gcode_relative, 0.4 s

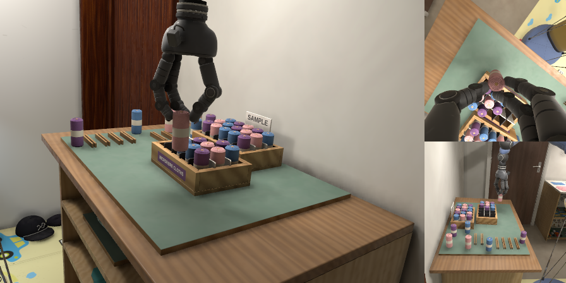R 635 -218 191, -2 -1 -100, -78 63 1, 15, tips 0 -23 176, 15 26 178, -15 5 176. Base. Camera 479 -918 339, 29 92 -28, 96 -28 8

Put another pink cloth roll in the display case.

G91 G1 X56.9 Y67.5 Z10.6 A-0.4 B0.3 C-1.4 S0.6
